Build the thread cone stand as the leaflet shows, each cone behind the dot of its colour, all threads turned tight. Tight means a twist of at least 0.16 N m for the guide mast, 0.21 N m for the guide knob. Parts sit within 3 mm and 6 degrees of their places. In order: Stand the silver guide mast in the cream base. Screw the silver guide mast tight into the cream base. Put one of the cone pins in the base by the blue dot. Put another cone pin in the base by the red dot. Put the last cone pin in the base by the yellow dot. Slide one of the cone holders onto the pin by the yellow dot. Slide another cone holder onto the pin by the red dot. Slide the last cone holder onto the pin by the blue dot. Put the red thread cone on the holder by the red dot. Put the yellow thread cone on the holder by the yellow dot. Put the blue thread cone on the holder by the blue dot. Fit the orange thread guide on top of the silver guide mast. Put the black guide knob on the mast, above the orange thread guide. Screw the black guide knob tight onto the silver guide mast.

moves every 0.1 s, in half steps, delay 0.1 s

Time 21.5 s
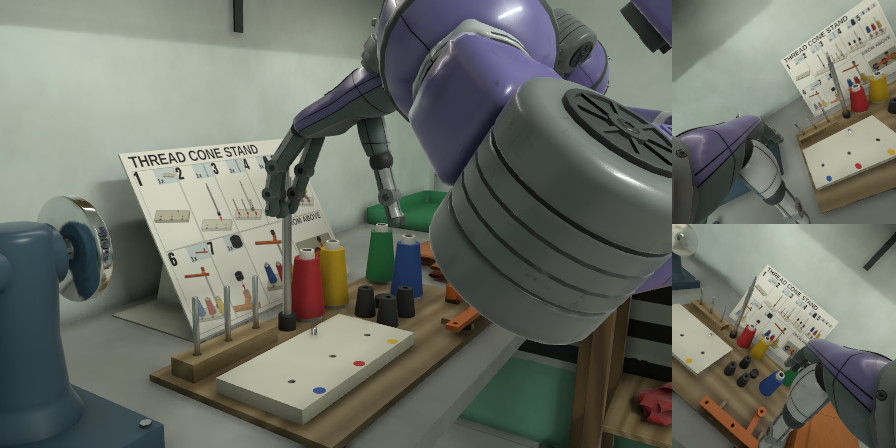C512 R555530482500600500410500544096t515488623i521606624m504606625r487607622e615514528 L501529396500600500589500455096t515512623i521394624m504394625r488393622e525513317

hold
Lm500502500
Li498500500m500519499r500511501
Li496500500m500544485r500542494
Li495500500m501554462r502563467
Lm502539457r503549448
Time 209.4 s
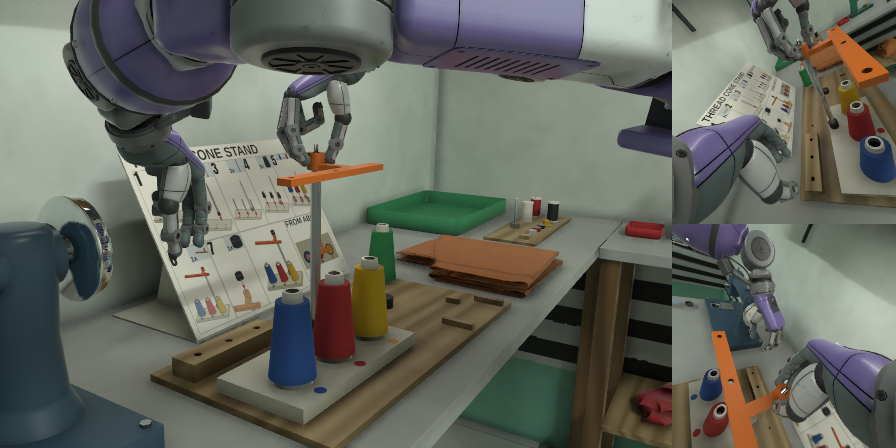C512 R493521447501599490401500489018t514529624i524562626m506562625r490543555e574483502 L457541420503600500494500400035t515478624i524428625m506428625r490460566e498483338

R500488500t500499500i500502500m500503500 L564414500507432483500
R503472501t500501500i500499500m500500499 L574412502508426480500e538460437
R507452510t500495500i500506500m500505500r500499501 L576420501507426479500e535470448
R516444523502498499500t501493500i500508500m500508500r500498505 L578426495507426479500e532488451
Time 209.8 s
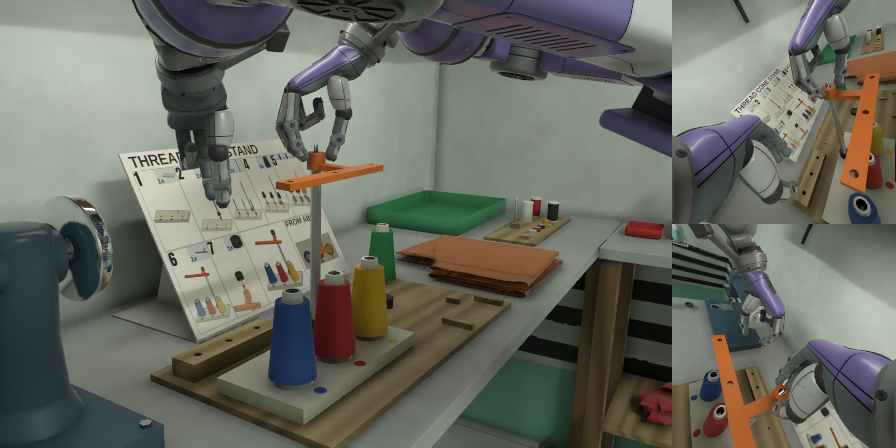C512 R493517447501599490401500489020t514528624i524563626m506564625r490543555e575481503 L471524420513599508540502408035t515478624i524428625m506428625r490460566e505476325

R528466544503496501500t501494500r500498507 L576454478511428481500e532518447
R538510559504496500500i499504500r500498506 L568482462510436484500
R543548566504494500500r500499505 L550500462510452488500
R543578566e564542544 L533506473505468493500
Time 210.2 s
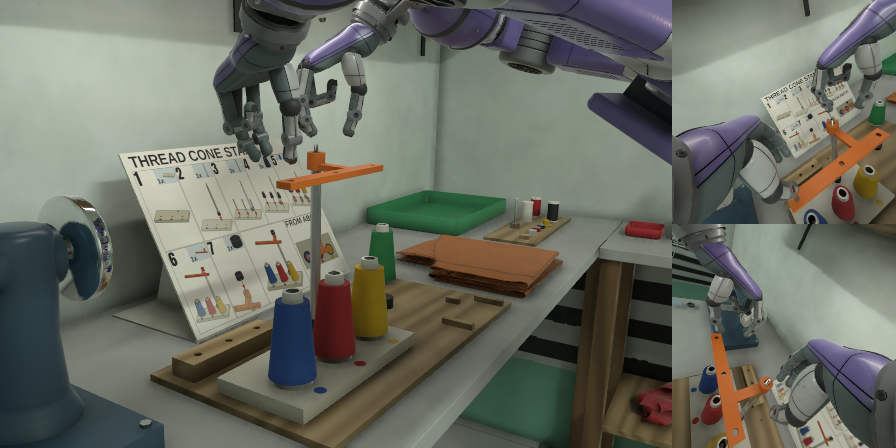C512 R500513457501600492401500487035t515522624i524572626m506572625r490540563e584482509 L486516415517596522578501437035t515478624i524428625m506428625r490460566e512480314

R538596559502494499500r500500502e560548537 L516508488502486495500
R533602555503494501500e554552529
R533608550504494500500r500500501e552554524
R533608549504494500500e549552518 L498500501500500500500
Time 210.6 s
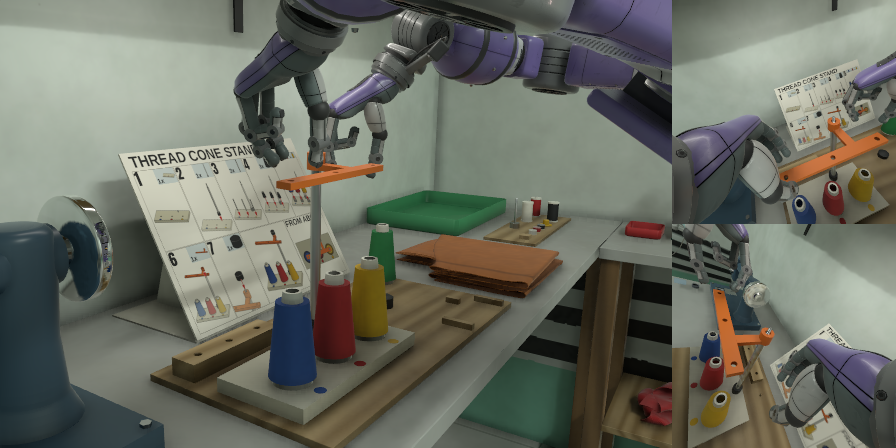C512 R507533469501600494402500482036t515521624i523572626m506572625r490540565e596492516 L489517413517595526583500445035t515478624i524428625m506428625r490460566e513482312

R532608547504494500500e550548516
R532608547503494501500 L500500500
R532608547503494501500
R531606550505494502500
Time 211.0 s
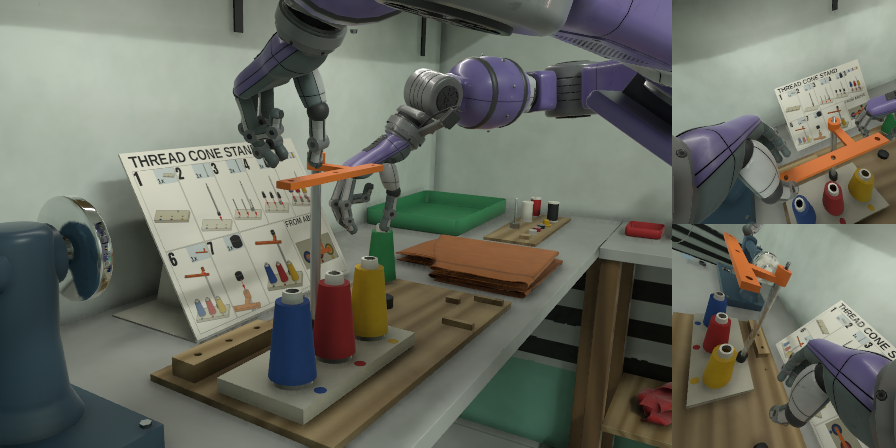C512 R514555478501600497402500478036t515521624i523572626m506572625r490540566e605502518 L489517413517595526583500445035t515478624i524428625m506428625r490460566e513482312

R529602546505494502500
R527594542503494501500
R521568530e520518499
R514544520503498501500
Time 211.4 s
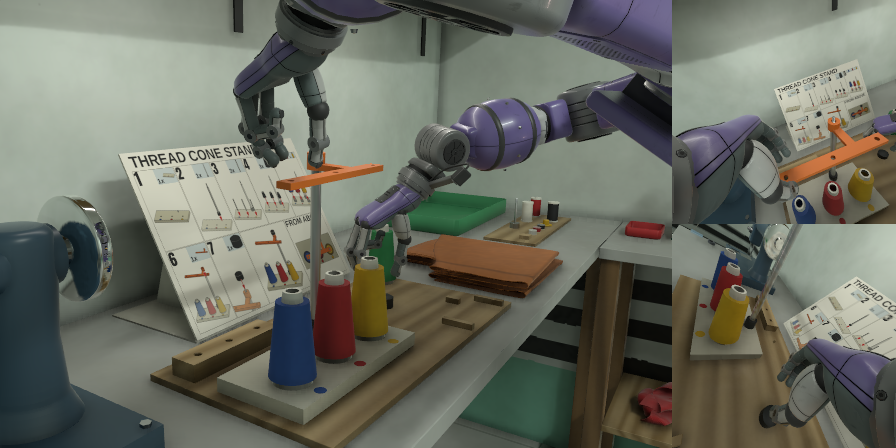C512 R520575487500600499403500474036t515521624i523572626m506572625r490540566e611509518 L489517413517595526583500445035t515478624i524428625m506428625r490460566e513482312

R504520509
hold
R500500500
hold
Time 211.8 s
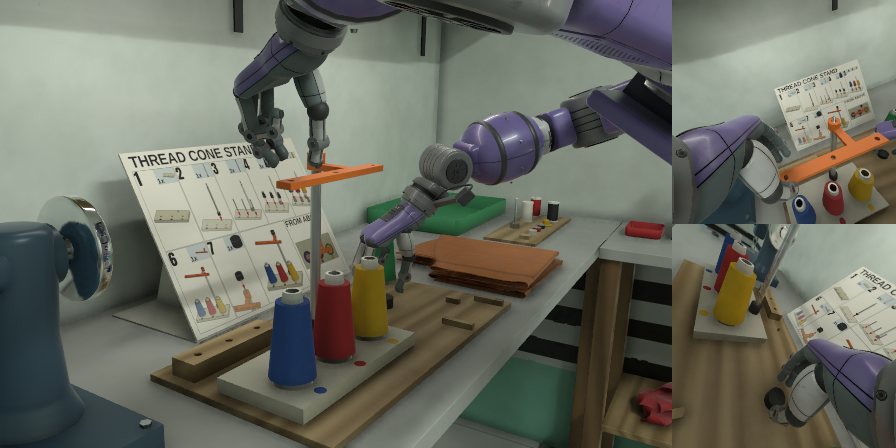C512 R521579489500600500404500474036t515521624i523572626m506572625r490540566e612510518 L489517413517595526583500445035t515478624i524428625m506428625r490460566e513481312

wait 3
R498504501 L500504500
R498508501 L500508500
R501516502 L500516500500502500500
R501520502 L500520500
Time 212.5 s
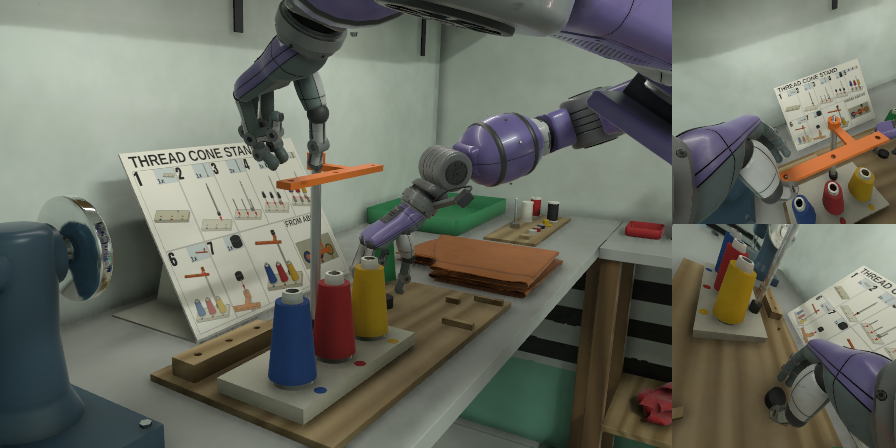C512 R521580489500600500404500474036t515521624i523572626m506572625r490540566e612511518 L489518413517595526583500444035t515478624i524428625m506428625r490460566e513482312

R500520500 L500524500
R499512498 L500524500
R500506500 L501518502
Rt500503500i500496500m500497500 L500512500t500498500i500502500m500502500
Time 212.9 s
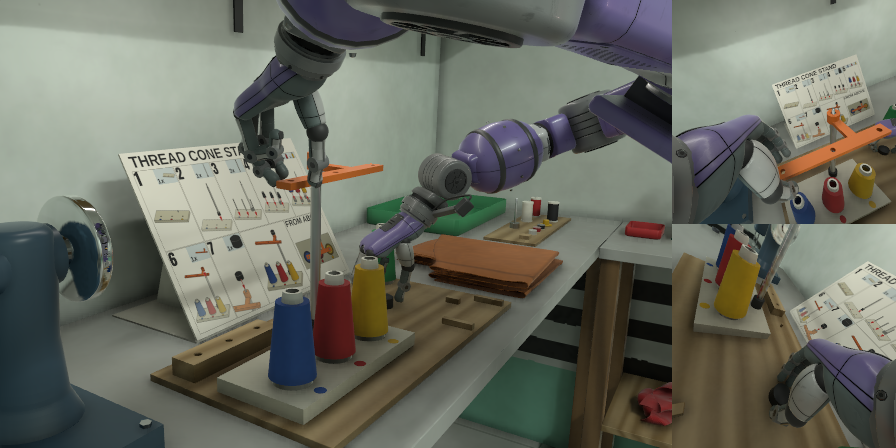C512 R521583489500600500404500474036t515521624i523572626m506572625r490540566e611512518 L489523413517595526583500444035t515478624i524428625m506428625r490460566e513483312

Rt500505500i500494500m500495500 L500506500t500496500i500504500m500504500
Rt500505500i500494500 Lm500504500
R500500500499500498500t500505500i500494500m500495500 Lt500497500i500504500m500504500
Rt500502500i500493500m500495500 Lt500497500i500504500m500504500
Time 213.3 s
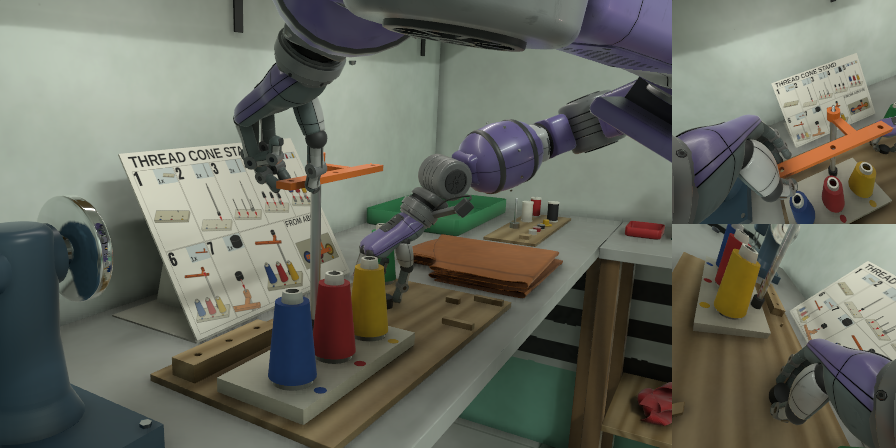C512 R521583489500600500404500474026t515526625i524566626m506567625r490540566e611512518 L489524413517595526583500444027t515474624i524432625m506432625r490460566e513483312

Rt500501500i500498500m500499500 Li500504500m500504500
Rt501506498i500497498m500499499 Lt500497500i500504500m500504500
Rt501512497i499496498m500498498r500500497 Lt500497500i500504500m500504500
Rt501514496i499494498m500496498 Lt500497500i500504500m500504500
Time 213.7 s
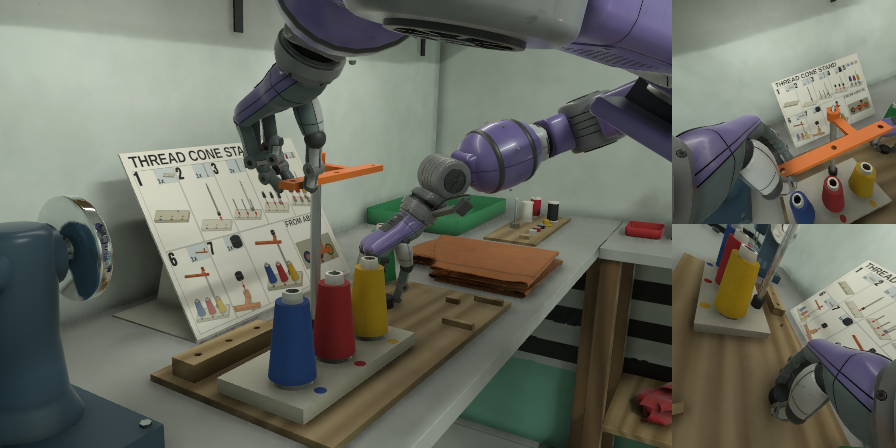C512 R521583489500600500404500474024t515527624i524565625m506566625r490540565e611512518 L489524413517595526583500444019t515471624i524437625m506437625r490460566e513483312

Rt501512497r500500497 Lt500501500i500504500m500505500
Ri499493498r500500497 Lt500499500i499500500m500501500
Rr500500497 Lt500493499i499501500m500501499r500500499
Rr500500497 Lt500488497i499503499m500502498r500500497
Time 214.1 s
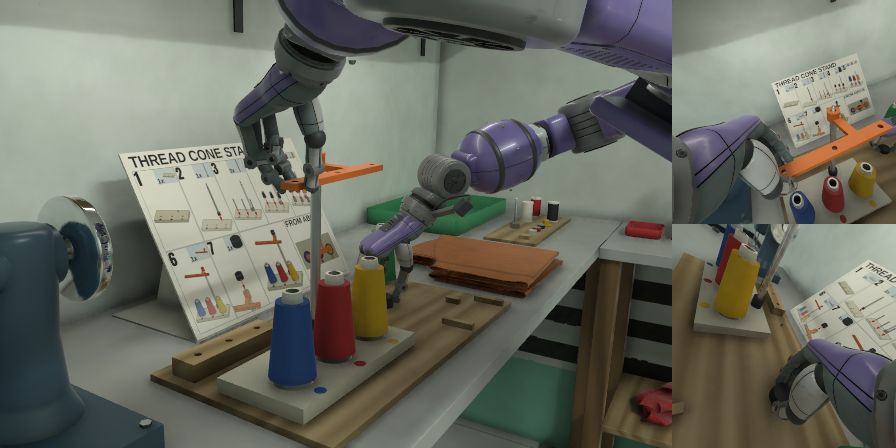C512 R521583489500600500404500474023t515527624i524565625m506566625r490540561e611512518 L489524413517595526583500444018t515471624i523438626m506439626r490460566e513483312

Lt501488497i500505498m500504498
Rm500495499r500501497 Lt501489497i500507498m499507498r500500497
Lr500500497
hold
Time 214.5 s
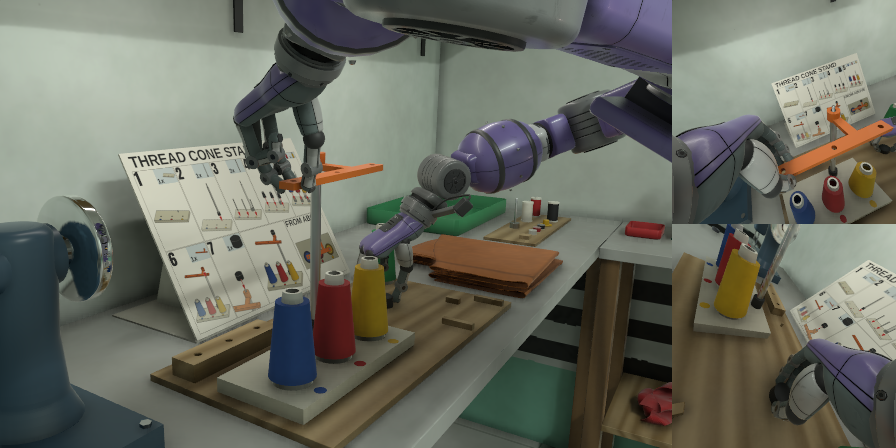C512 R521583489500600500404500474023t515527624i524565625m506566625r490541557e611512518 L489524413517595526583500444016t515470624i524439625m506439625r490460562e513483312

R500496500t502511498m500495498r500501499 Lr500500497
R500488500500498500500
R499466498500492500500 Lr500499497
R496442495500484500500r499501499
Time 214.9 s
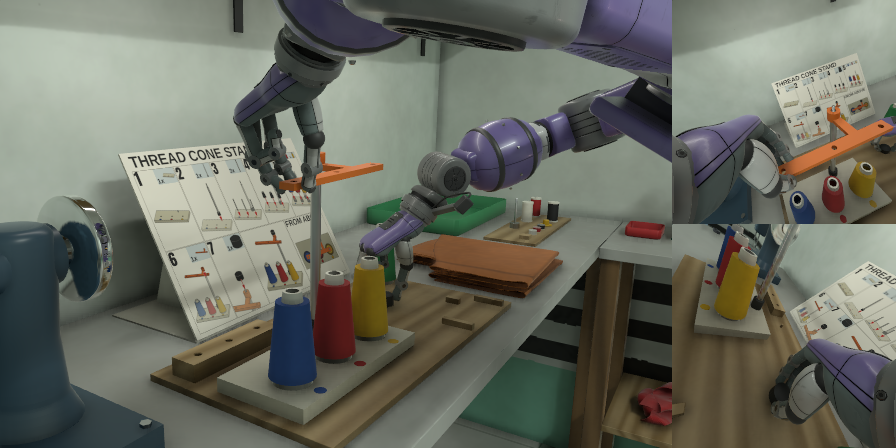C512 R521580489501600500404501472023t515527624i524565625m506566625r490542556e611511518 L489524413517595526583500444016t515470624i524439625m506439626r490459558e513483312

R494414492500472500500
R492396488500464500500 Lr500499499
R491386486500458500500e487452506
R489388483498458501500e477454502
